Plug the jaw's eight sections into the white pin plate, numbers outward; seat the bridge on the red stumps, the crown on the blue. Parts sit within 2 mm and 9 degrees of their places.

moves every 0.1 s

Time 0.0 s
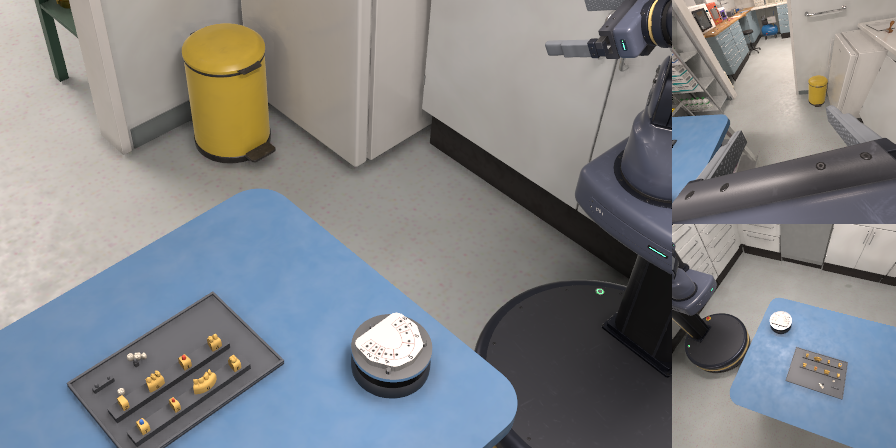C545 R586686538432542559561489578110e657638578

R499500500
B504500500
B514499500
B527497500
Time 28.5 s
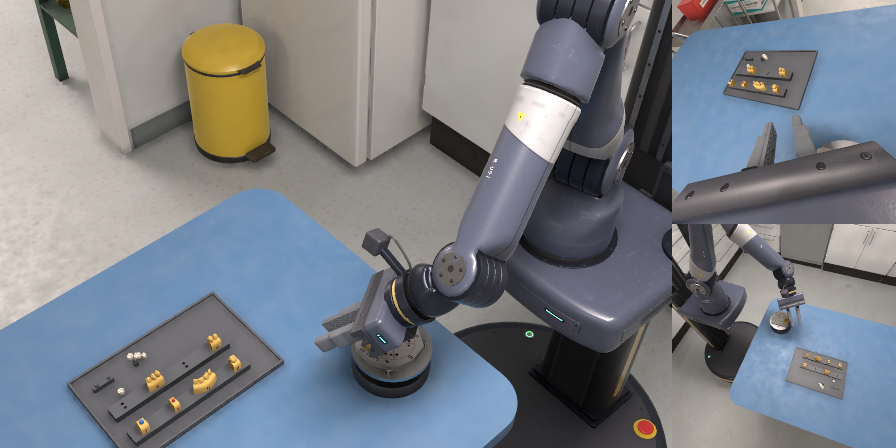C545 R493736432425566511524512596024e570633471

R469500493498482503500
R467500492498482503500
R467501492499482502500
R468501492500482501500
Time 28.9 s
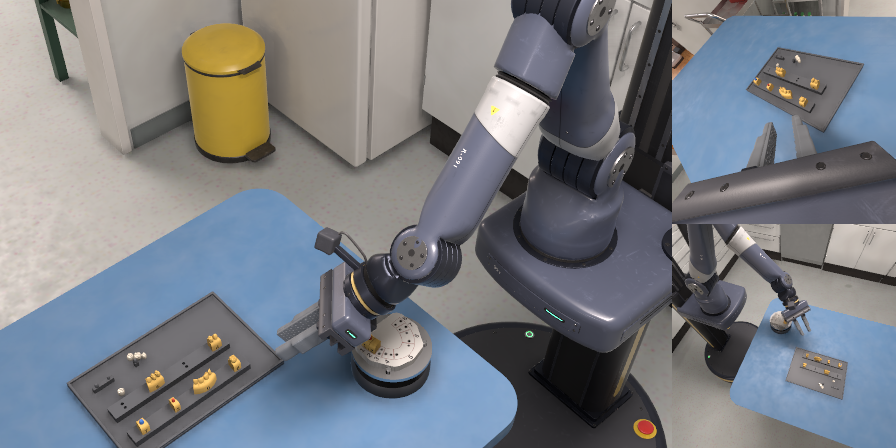C545 R481736429423563492501514599024e563634473

R468502492501482500500
R468503492501482500500
R468504493502482500500
R469505493503483500500
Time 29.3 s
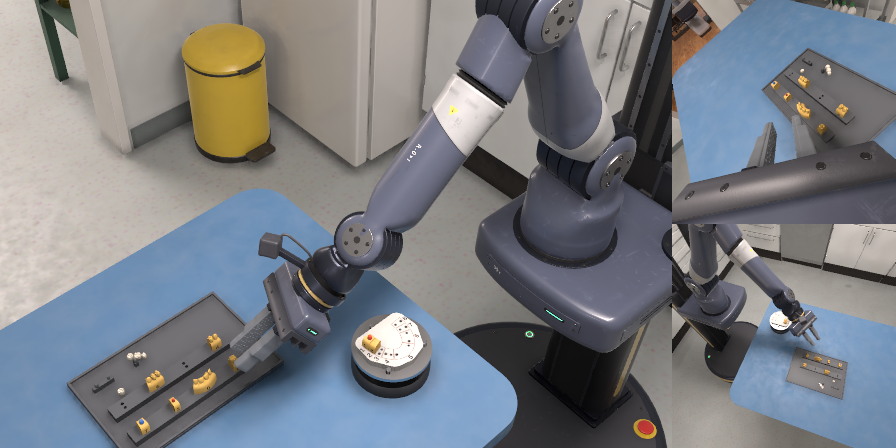C545 R465738426429564471471511595024e554638475

R471505492503483500500
R471506492504483500500
R472508493505483500500
R473510493507484499500
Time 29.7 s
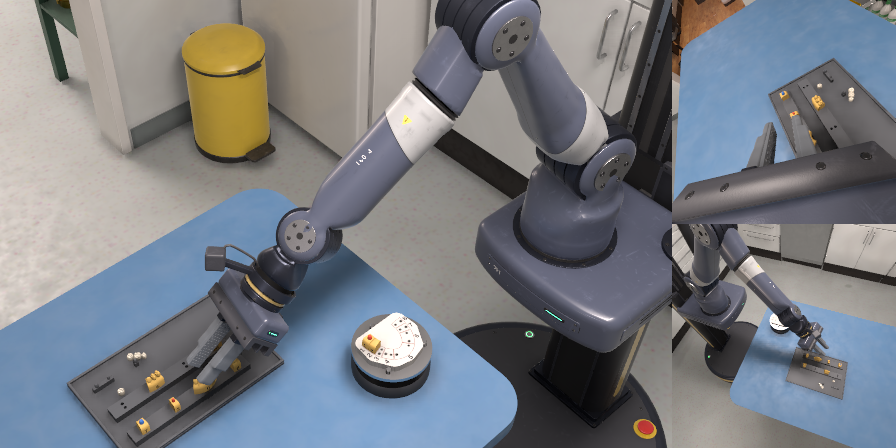C545 R452742422438566458448505585024e543644475

R476513495507486499500
R482515497506489499500
R490512498503493499500
R496505499
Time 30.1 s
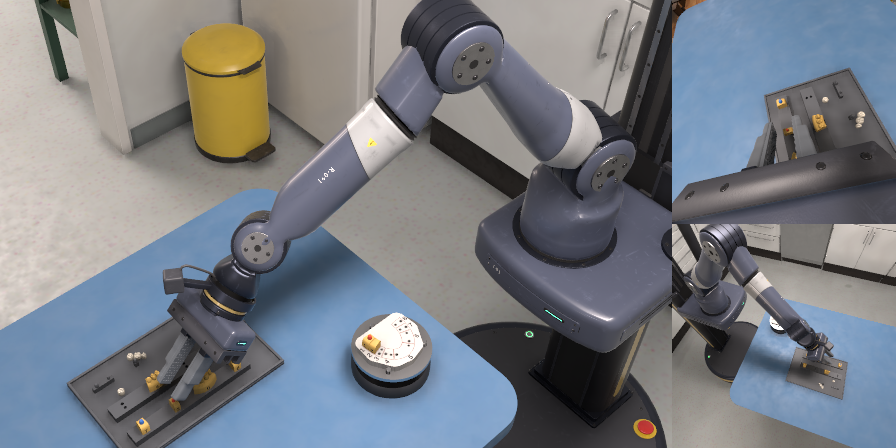C545 R445748421446571455435499576024e534651474

hold
R501499500500500500500
hold
R501499501
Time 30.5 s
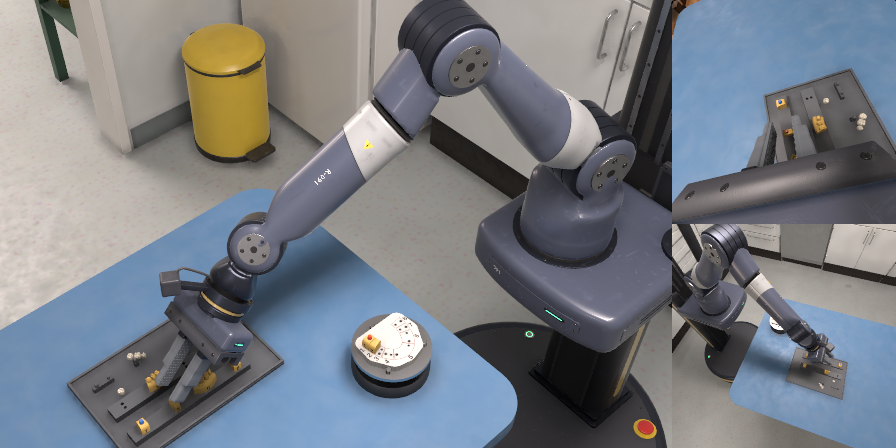C545 R444749421447572454434499575024e534652474

R501503501
R501511501
R501516500
R500513500
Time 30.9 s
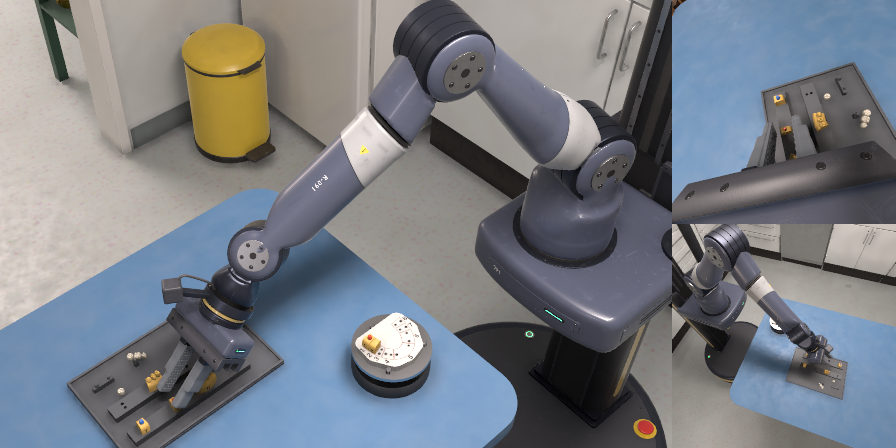C545 R444753421447572454434499575024e532654473

R500508501
hold
hold
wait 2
R501499500
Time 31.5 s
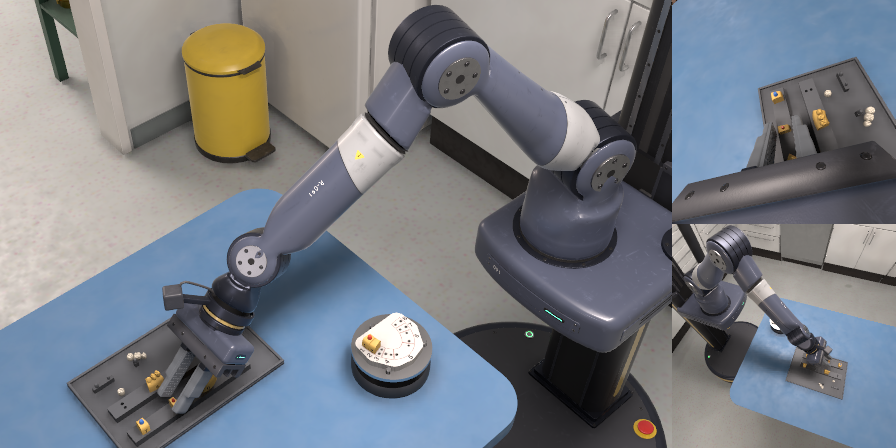C545 R444755421447572455434499575024e531655473

R502499500
hold
hold
hold
R500499500500500500495
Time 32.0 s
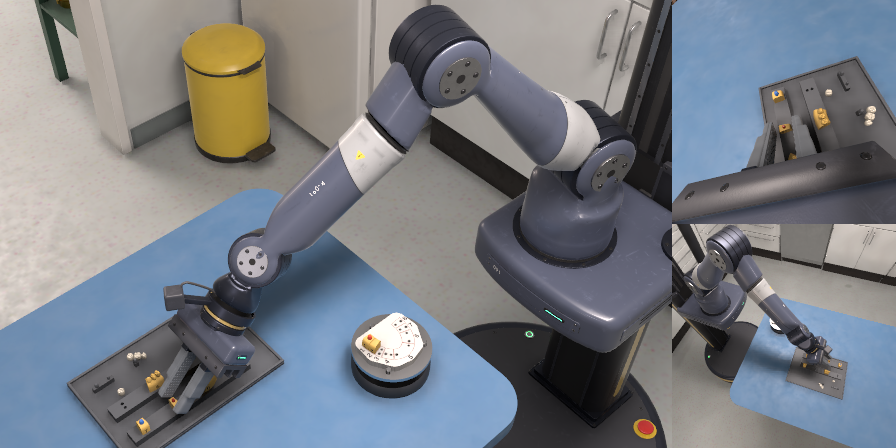C545 R444755420447572455434499575024e531655473

hold
R501499501500500500495
hold
R501499501500500500495
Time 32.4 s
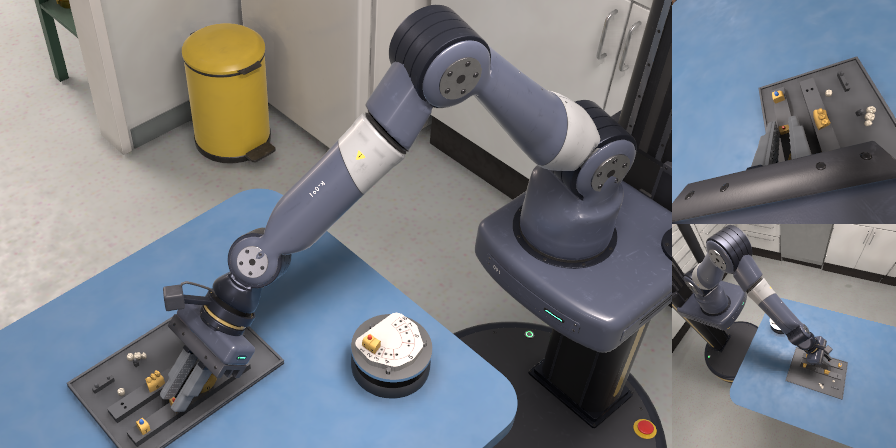C545 R444755420447572455434499575016e531655473

hold
hold
hold
R501499501500500501505
hold
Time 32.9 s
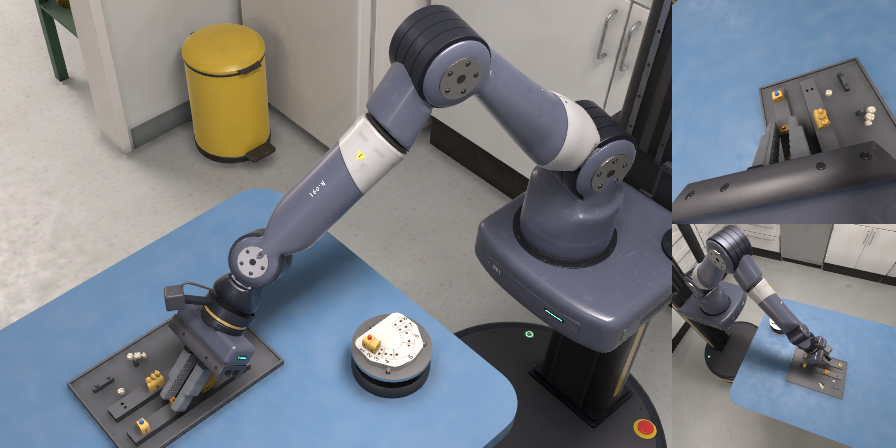C545 R444755420447571455434498575015e531655473

hold
R500494501
R500489501
R501483501
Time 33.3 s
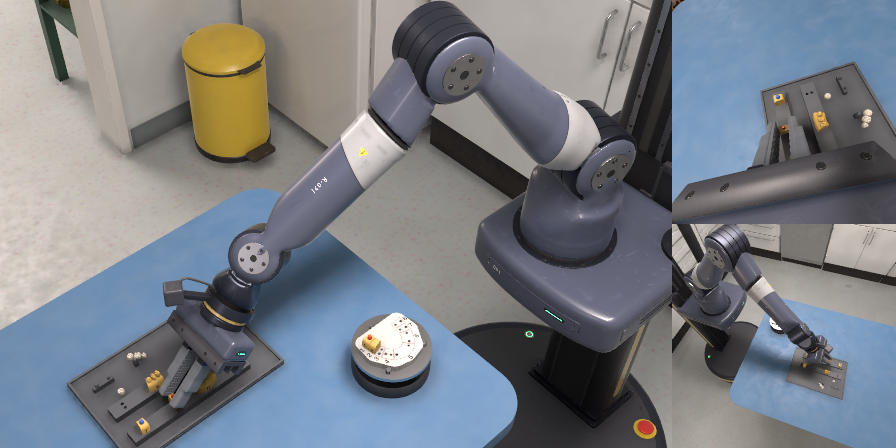C545 R444752420447572455434498575015e532653473

R502480501
R508477502497504501500
R516475504495508502500
R524476505494512502500
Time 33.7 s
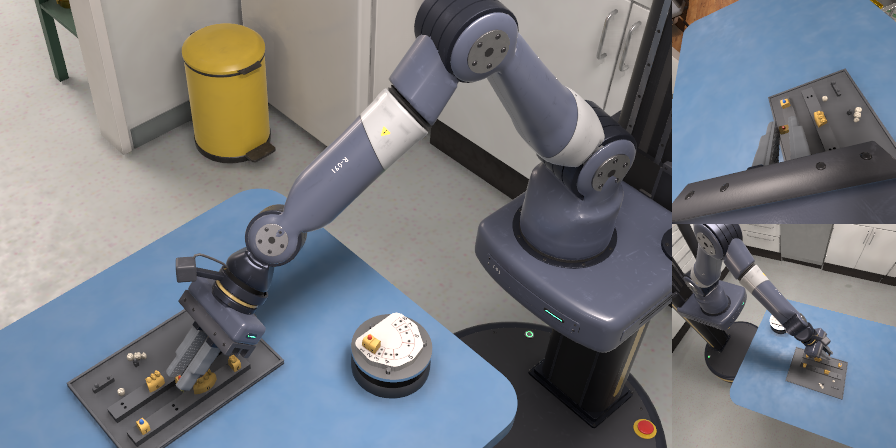C545 R449742421442568456440501580015e539647475

R529480506493515501500
R531485508493516501500
R533488509494516501500
R534491509496517501500
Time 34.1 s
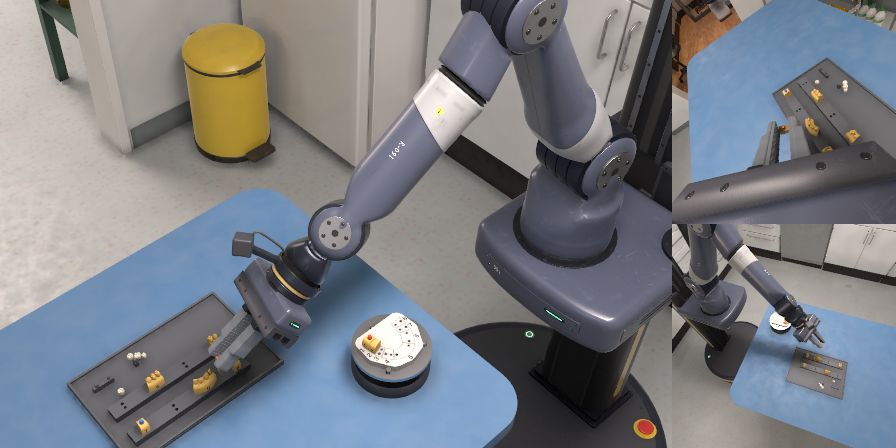C545 R462735424431562464461510592015e551638476

R535493510497518500500
R536495510498517499500
R536495510498517500500
R538496510499518499500
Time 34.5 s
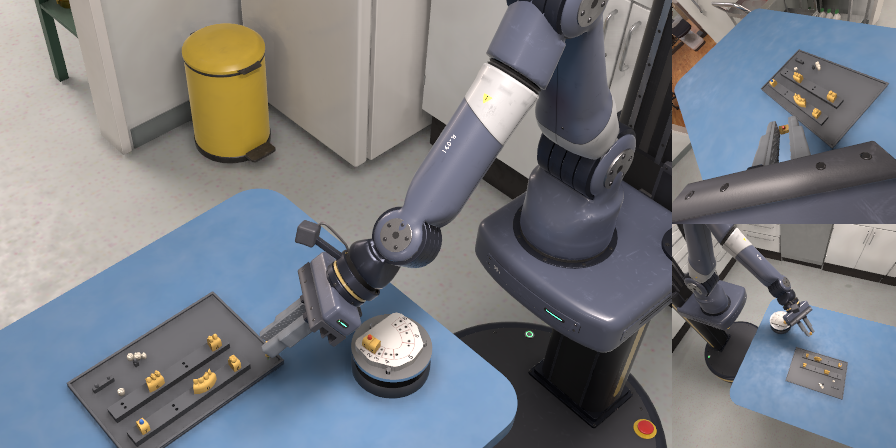C545 R478733428423561481487513598015e563633476

R538497509500518499500
R537499509501517498500
R536500509502517497500
R536501509502517496500
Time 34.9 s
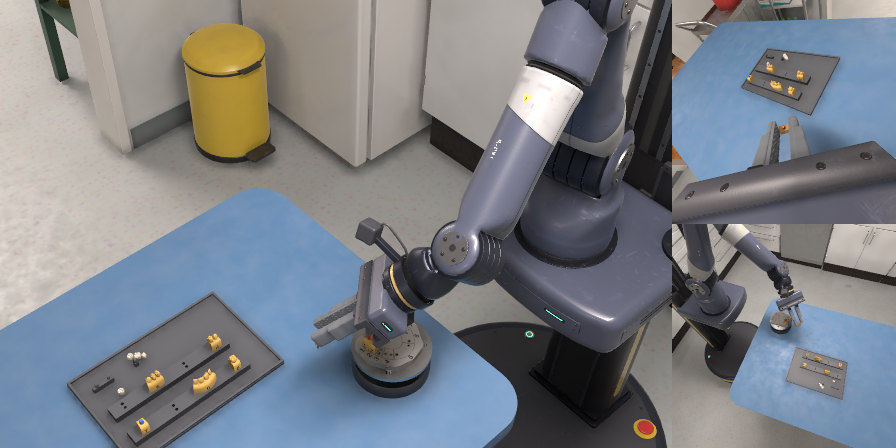C545 R495732431423564502513512598015e572631475

R536502508503517495500
R534503508504517494500
R531505507504516494500
R527507506505514494500
